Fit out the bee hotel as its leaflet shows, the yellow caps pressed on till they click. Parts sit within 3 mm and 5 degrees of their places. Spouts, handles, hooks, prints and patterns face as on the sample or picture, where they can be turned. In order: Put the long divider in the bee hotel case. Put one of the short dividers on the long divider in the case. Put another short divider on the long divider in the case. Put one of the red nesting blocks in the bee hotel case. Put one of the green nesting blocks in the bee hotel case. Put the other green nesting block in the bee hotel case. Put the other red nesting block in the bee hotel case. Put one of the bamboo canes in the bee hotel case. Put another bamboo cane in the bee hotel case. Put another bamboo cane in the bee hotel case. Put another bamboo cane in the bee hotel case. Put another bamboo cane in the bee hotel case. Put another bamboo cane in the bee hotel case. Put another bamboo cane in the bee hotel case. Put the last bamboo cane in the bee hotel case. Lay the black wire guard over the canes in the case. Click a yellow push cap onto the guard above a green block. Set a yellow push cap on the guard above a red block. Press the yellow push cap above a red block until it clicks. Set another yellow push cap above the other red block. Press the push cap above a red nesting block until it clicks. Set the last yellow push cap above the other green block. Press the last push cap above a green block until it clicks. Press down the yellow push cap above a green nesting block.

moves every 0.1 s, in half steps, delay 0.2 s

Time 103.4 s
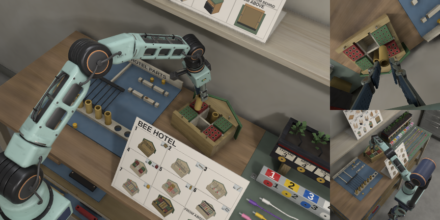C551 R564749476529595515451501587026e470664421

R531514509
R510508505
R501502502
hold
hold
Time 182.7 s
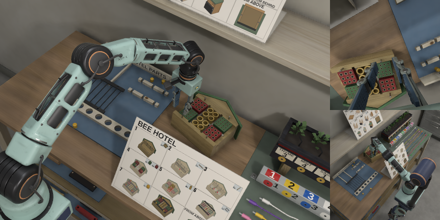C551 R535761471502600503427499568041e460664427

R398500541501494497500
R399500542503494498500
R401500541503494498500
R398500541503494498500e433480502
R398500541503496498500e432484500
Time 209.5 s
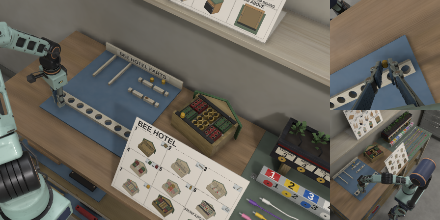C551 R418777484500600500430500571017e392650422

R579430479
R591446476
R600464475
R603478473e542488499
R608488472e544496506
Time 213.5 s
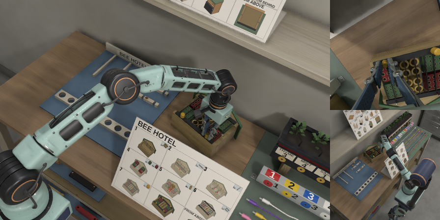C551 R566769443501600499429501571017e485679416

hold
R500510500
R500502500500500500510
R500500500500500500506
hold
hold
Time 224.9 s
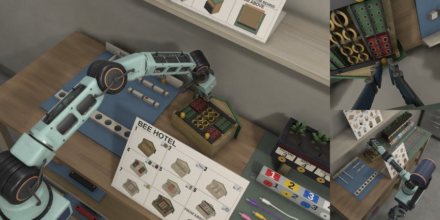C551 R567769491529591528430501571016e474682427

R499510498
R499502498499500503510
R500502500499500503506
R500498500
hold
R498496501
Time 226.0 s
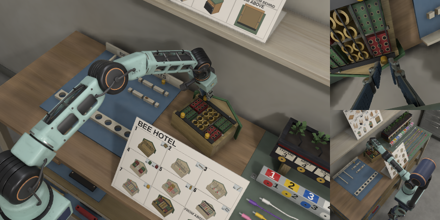C551 R568765492528592527430500571023e475682427

hold
R500500500
R500500500499500498477
hold
R498500501500500500500
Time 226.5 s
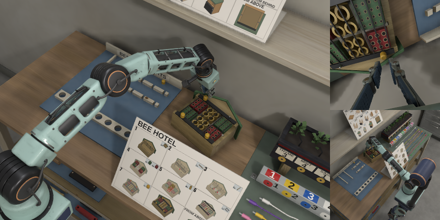C551 R569764492528592527430501571023e476683426

hold
R500500500
hold
hold
R500506500
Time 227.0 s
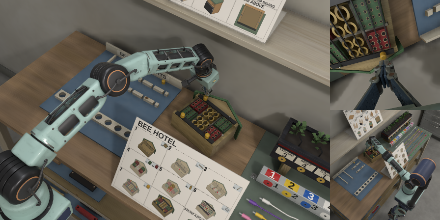C551 R569764492528592527430501571000e476683426

R500512500
R499518498
R499520498
R496528498
R495544496
R494556494
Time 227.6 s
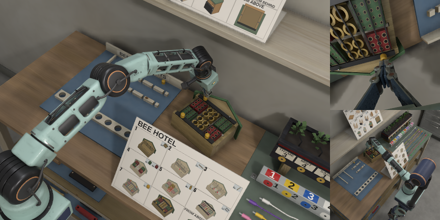C551 R568766492529592527430501571000e476684427

R494566494
R494568494
hold
hold
R497554495e503528508
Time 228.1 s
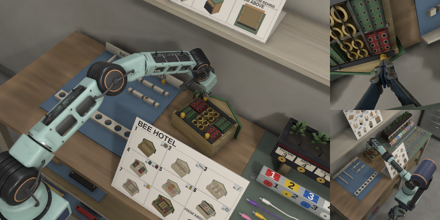C551 R568766492531591529430501571000e475683427

R498538497
R500518500
R501496502
R495478508
R484462515500498500523
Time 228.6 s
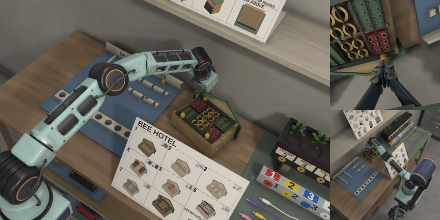C551 R568766492528592527430501571000e476684427

R459462536502494499500
R435476555502494499500
R423488565502494499500
R418494568502492499500
R419498567502492499500
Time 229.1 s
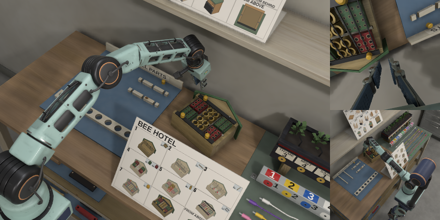C551 R558759501528592529427500569023e470679429

R421504566502494499500
R421514566502494499500
R423528562502492499500e456518528
R430548558502492499500
R444566550502494499500
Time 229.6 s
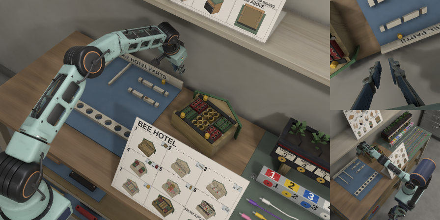C551 R534761521527591532422501563023e455679438

R459582536502494499500
R475584520502492499500
R489568509
R498544504502498499500
R500518500
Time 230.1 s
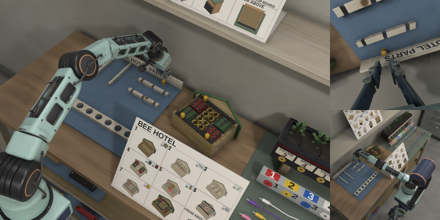C551 R524781530526590534419501558023e452690442

R499506498
hold
hold
R500506500
R500512500
R500522500503498501500
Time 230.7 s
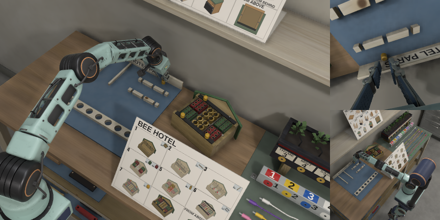C551 R524784530526590535419501558023e452691443

R500530500
R502526499
R500516500
hold
hold
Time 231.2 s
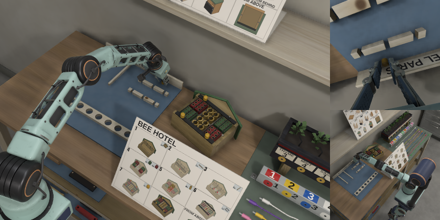C551 R524790530526590536418500557023e453694443

hold
R500502500500500500477
hold
R500500500
hold
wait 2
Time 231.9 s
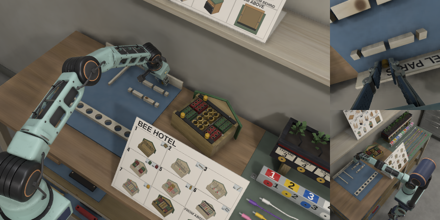C551 R524790530526590536418500557023e453694443

hold
hold
hold
hold
R500484500
R502464499500502500500
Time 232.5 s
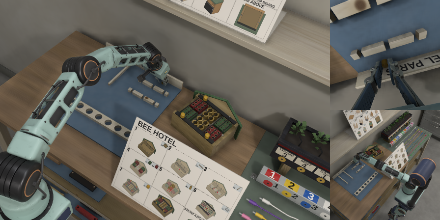C551 R524790530526590536418500557017e453694443

R506434494500506500500
R513416487498510501500
R526406474498512501500
R541414460500512500500e498448485
R557428448500512500500
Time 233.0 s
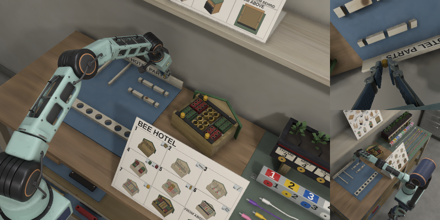C551 R527772527528590534422500562017e451683441

R566444440498512501500
R572462434498514501500
R574474430500514500500
R575486427500512500500
R577494428499512498500
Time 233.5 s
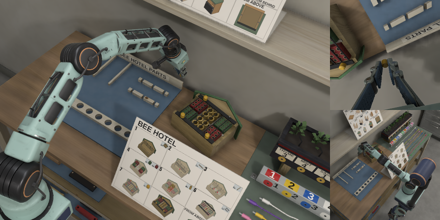C551 R545758510531590531430500572017e457673435

R578500425499512498500
R576500429500512500500e538506481
R576500426500514500500
R578504425500514500500
R578504425500512500500
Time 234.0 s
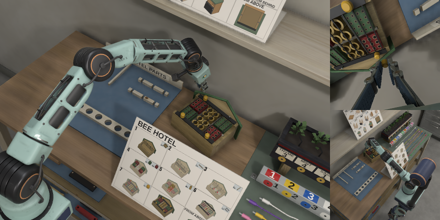C551 R566757490535590527439500579017e468673428

R579506427499512498500
R576512429499512498500
R568520436500512500500
R544524458502508499500
R520526480
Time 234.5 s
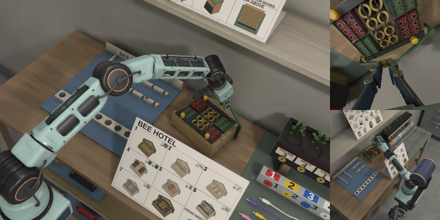C551 R587760470537590522449500586017e481679420

R506516494499502498500
hold
hold
hold
hold
R498506501
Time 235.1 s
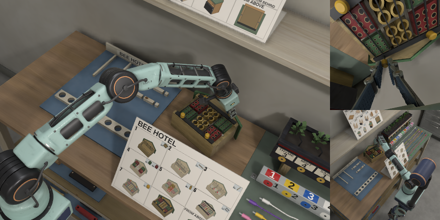C551 R589764467538590522450500587017e483681419

R498510501503500501500
R498512501
R499512498
R499516498
R500518500
R500522500
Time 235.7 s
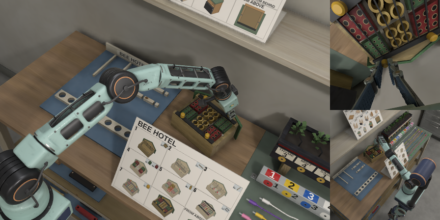C551 R589767467538590523450499587017e483682419

R497522499
R496520498
hold
hold
R497510499
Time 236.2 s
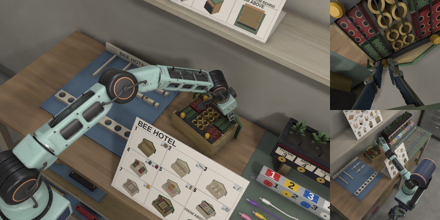C551 R589769467540589523450499587017e483682420

R500502500498500504510
R500502500499500503506e496508505
Re498506504
hold
hold
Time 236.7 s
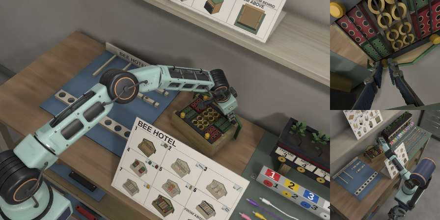C551 R589769467539589523450499587017e483683420

R500500500
R500496500
R503486501
R505478504497500499500
R511476507
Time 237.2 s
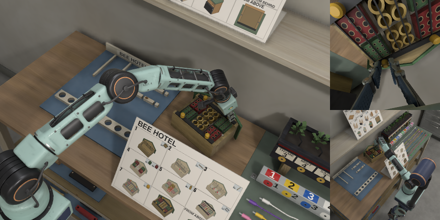C551 R589768467538590523450499587023e483683420

R514482508497500499500
R512490504498500501500
hold
hold
R500500500500500500477
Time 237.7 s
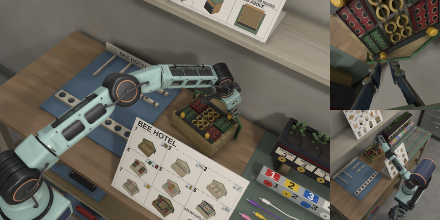C551 R592763469538590521450501587023e485686419

hold
R500502500
hold
hold
hold
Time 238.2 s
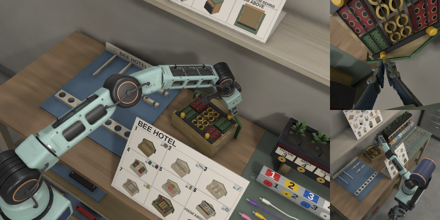C551 R592764468538590521450501587000e486686419

hold
R500504500
R500512500
R500518500
R499522498
R496530498
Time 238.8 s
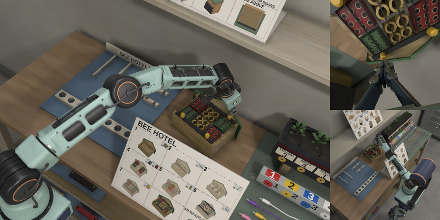C551 R591765469538590521450501587000e486687419

R493546497
R492560495
R491572496
R491574496
hold
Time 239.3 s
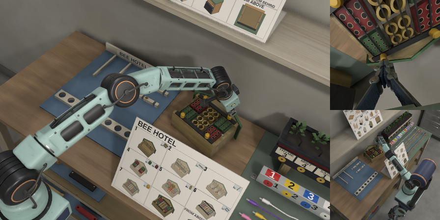C551 R591766468541588523450501587000e484686420

hold
R493558497
R496542498
R498520501
R500496500
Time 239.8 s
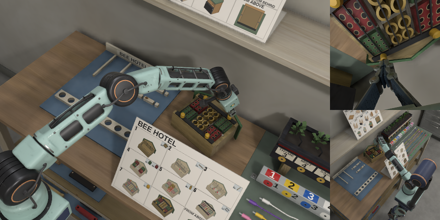C551 R591766468540589522450501587000e485686420

R500470500
R497444499500500500540
R475432490500500500540
R453434482498500501540
R429446474496500505540e433412514
